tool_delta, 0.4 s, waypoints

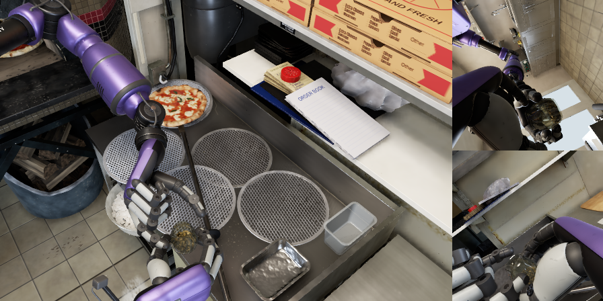R -109 917 552, -7 34 94, 100 -1 8, 65, tips 25 34 217, 42 124 219, 11 125 219, -17 74 98, -39 73 89. L -118 879 571, 71 29 -64, 67 0 75, 70, tips 26 -15 218, 26 -147 219, 11 -76 130, -17 -71 115, -38 -70 103. Camera 2106, 0 72 69, 100 0 0

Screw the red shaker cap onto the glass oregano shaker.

R501501500500500501485t503526495i499487497m499487496r499502500l501500500 L478507490498500499503t501500500i501495499m500500500r500500501l501501501
